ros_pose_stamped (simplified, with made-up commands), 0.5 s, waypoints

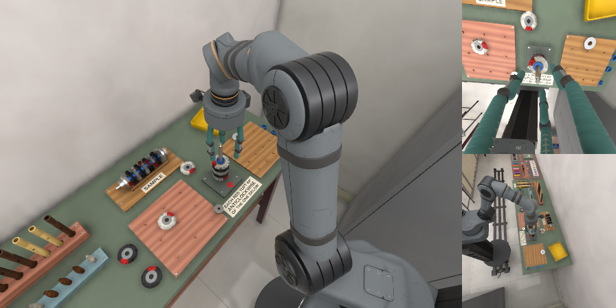R 536 -85 171, 1 0 -100, 74 -67 1, 64. Base. Camera 252 240 726, 37 -47 -80, -77 -64 2
pose: {position: {x: 0.5360, y: -0.0847, z: 0.1707}, orientation: {x: 0.914, y: 0.407, z: 0.005, w: 0.003}}
gripper: {position: 0.0640}
base: {forward: 0.0000, left: 0.0000, turn_left: 0.000}

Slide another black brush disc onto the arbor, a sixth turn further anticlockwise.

pose: {position: {x: 0.5477, y: 0.0020, z: 0.1671}, orientation: {x: 0.907, y: 0.421, z: 0.001, w: 0.002}}
gripper: {position: 0.0674}
base: {forward: 0.0000, left: -0.0001, turn_left: 0.000}
